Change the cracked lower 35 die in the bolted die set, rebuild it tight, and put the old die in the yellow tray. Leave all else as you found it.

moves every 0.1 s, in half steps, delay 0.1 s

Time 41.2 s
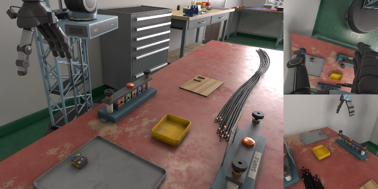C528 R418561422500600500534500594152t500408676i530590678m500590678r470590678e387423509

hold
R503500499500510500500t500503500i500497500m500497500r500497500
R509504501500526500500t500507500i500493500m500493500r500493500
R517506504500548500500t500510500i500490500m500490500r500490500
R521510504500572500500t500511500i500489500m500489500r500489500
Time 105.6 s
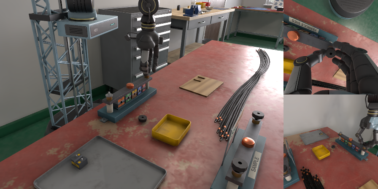C528 R505590482500600504516496599026t500475675i530514675m500525678r470515675e429436490

R504498505501400498500t500516494i500500501r500500501e467538459
R504500505501400498500t500515495i500502501r500501501
R503498507500418500500t500513495m500486496r500502501
R501494506500458500500t500512496i500502501m500487496
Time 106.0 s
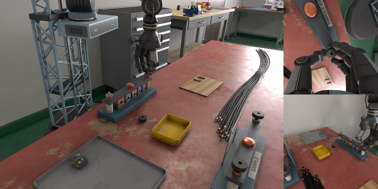C528 R506590482497600504445495584026t500477675i530512675m500526678r470513675e422443482

R501492506t500511497i500502501r500502501
Rt500510497m500488497r500502501
hold
Rt500509497i500502501m500489497
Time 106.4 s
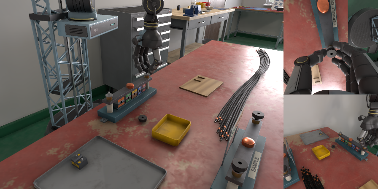C528 R506589483496600503431495573026t500476675i530515676m500526679r470515676e421444481

Ri500502500r500502500
R502492501t500508497e491502499
R502480501t500507498m500490497e486496503
R503470495500508500500t500508497m500489496
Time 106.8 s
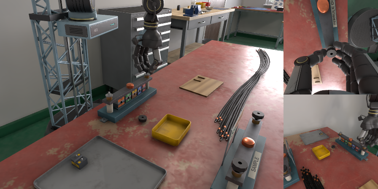C528 R506589483496600503431495573027t500476675i530516676m500526679r470516676e421444481

R512472482498526499500t500509497m500488496r500499500
R523488465498550499500t500510497i500499500
R531510449498576499500t500511497i500498500m500486496r500498500
R537534440498592499500
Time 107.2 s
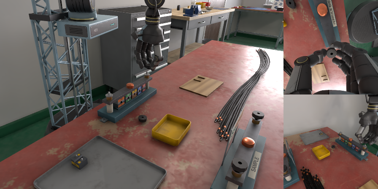C528 R508584479498600503447496585026t500477675i530516676m500526679r470516676e421441484

R539548437498594499500e558526485
R539558437498594499500t500509497m500488497
R537572436498596499500t500507498i500501501
R537580440497592501500t500505499i500502501m500489497r500502501
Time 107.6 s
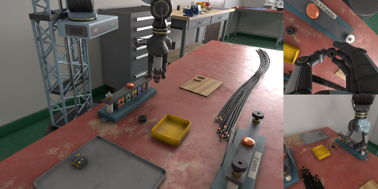C528 R517593465500600503515497599026t500478675i530515676m500527679r470515676e434447481

R529580452497572501500t500504499
R519572467496550499500t500503499m500492498
R511556483496528499500t500502500i500500499m500498500r500499500
R505538496t500501499m500501500r500499499
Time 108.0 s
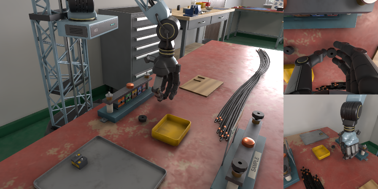C528 R523610455501600502566498575027t500477676i530516677m500527679r470516677e449456478

R500518500t500500499
R499508502i500501500m500501499r500501499
Rt500499500i500502501m500501500r500502500
Rt500497500i500504501m500503500r500504500
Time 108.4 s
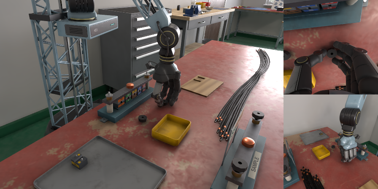C528 R524615454501600501569499573029t500476675i530516676m500528679r470515676e452459477

Rt500492500i500510501m500507500r500510501
Rt500487501i500514501m500511500r500514502
Rt500485501i500512501m500512500r500513502
Rt500486501i500508501m500510500
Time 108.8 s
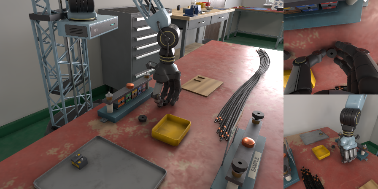C528 R524615454501600501569499573037t500472675i530524677m500532678r470524677e452459477

Ri500503501m500505500r500503501
Rt500490500i500504500m500505499r500504500
Rt500491501i500505500m500504500r500504500
R497496501t500489500i500509500m500504500r500508500e487502494
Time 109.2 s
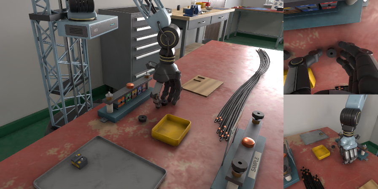C528 R524615454501600501569499573057t500461675i530531678m500541678r470532678e452459477

R497484501t500489500i500511500m500501500r500510500e483494496
R496460499501504498500t500498500i500506500m500499500r500506500e479474510
R492434502501512498500t500504500i500502500m500497500e473454523
R470416502500532500500t500506500m500497500e463436538
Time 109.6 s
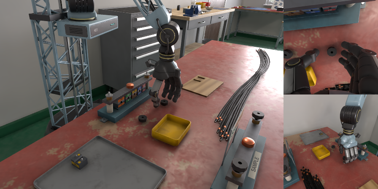C528 R524611454501600501570498572070t500451675i530541678m500544678r470541678e449457478

R447410504502556501500t500505500m500497500
R430420505503578499500
R416440505501594498500
R409464505501602498500
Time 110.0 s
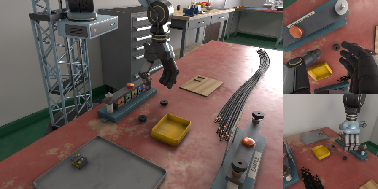C528 R514593455502600501592498539062t500456676i530541678m500541678r470541678e441440489

R409482507500602500500
R419502507502590501500
R433520504500574500500
R454530501500552500500
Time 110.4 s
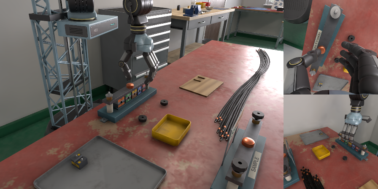C528 R495589456503600499594497467061t500457676i530541678m500541678r470541678e437429501

R477528502500528500500
R492520502
hold
hold
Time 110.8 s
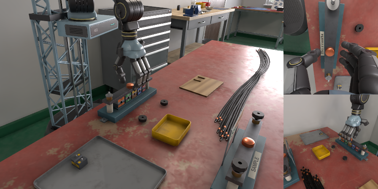C528 R488594456503600498582496443061t500457676i530541678m500541678r470541678e440429501

hold
hold
R498510499502502501500
R498522499t500502500i500499500m500498500r500498500
R498528499t500505500i500495500m500495500r500495500
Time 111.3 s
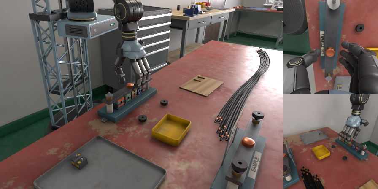C528 R488595456503600498582497443061t500457676i530541678m500541678r470541678e440430501

R500524500t500508500i500492500m500492500r500492500
R500512500t500511500i500489500m500489500r500489500
Rt500512500i500488500m500488500r500488500
Rt500512500i500489500m500489500r500489500
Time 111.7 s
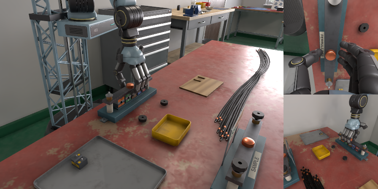C528 R488600456503600499582497443047t500463676i530534678m500534678r470534678e442432498

Rt500508498i500496499m500496499r500496499
Rt500518494i500492497m500491497r500492497
Rt500529488i500486495m500485495r500486495
Rt500530487i500485495m500484495r500484495
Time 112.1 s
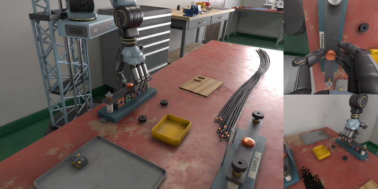C528 R487600456503600498582497443034t500470676i530527678m500527678r470527678e442432498

R500494500t500531487i500483495m500482495r500483495
R500488500e489494502
R500482500
R500478500m500482494
R500476500
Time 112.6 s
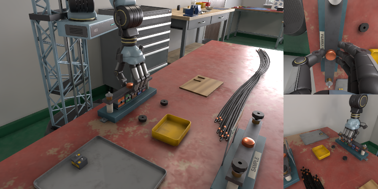C528 R487599456502600499582497443032t500472675i530527678m500527678r470527678e441432498

R500468500
R500468500t500529488i500484495m500483494
R500472500
R500468500
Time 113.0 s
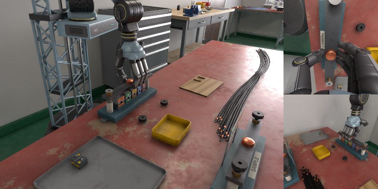C528 R487595456503600498582497443032t500472675i530527678m500527678r470527678e439429500

R500460500
R506458499
R513464494
R526476486
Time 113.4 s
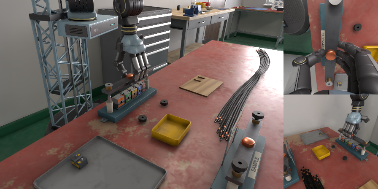C528 R488588456503600498582497443032t500472675i530527678m500526678r470526678e437426504

R539492480
R559508472500502500500
R572516466
R577524462
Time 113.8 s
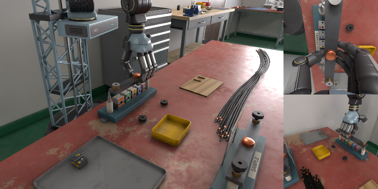C528 R497588451503600499582497443032t500472675i530527678m500526678r470527678e441429502

R577528462e551552459
R576532464498502499500e550554461
R573534464e550554468
R562530471t500528488r500484495e544550474
